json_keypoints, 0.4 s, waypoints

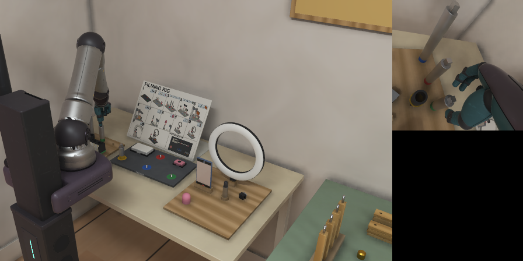R 517 389 862, 0 0 -100, 68 74 -1, 44, tips 15 17 124, 24 76 125, 6 76 125, -10 40 66, -21 39 59. Base. Camera -679 -1016 1781, 72 50 -47, 58 -81 2
{"arm": {"points": [517.6, 389.7, 982.1, 495.3, 365.5, 862.4, 538.8, 412.9, 861.9], "thumb": [15.2, 17.1, 124.0], "index": [24.0, 76.3, 125.2], "middle": [5.9, 76.4, 125.0], "ring": [-9.6, 40.2, 65.6], "little": [-21.4, 39.3, 59.2]}, "base": [0.0, 0.0, 0.000]}

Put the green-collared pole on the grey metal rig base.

{"arm": {"points": [516.7, 389.2, 952.2, 494.7, 365.1, 832.4, 538.0, 412.4, 832.1], "thumb": [15.4, 16.9, 124.0], "index": [24.0, 76.4, 125.2], "middle": [5.9, 76.5, 124.9], "ring": [-9.8, 40.4, 64.8], "little": [-21.2, 39.4, 59.2]}, "base": [0.0, 0.1, 0.000]}
